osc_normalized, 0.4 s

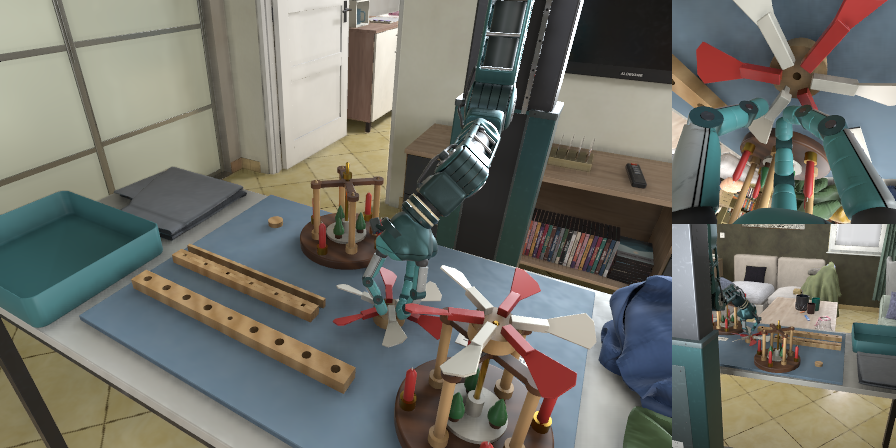R 480 -10 67, 31 9 -95, -49 87 -7, 12, tips 0 -27 153, 7 4 153, -7 4 154. Base. Camera 1016 179 566, -74 -43 -52, -51 86 1

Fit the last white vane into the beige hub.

[-0.001, -0.048, 0.039, -0.056, 0.209, 0.000, 1.00, 0.000, 0.044, 0.000, -0.009, -0.004, -0.001, 0.000, 0.000, 0.000, 0.000, 0.000, 0.000]
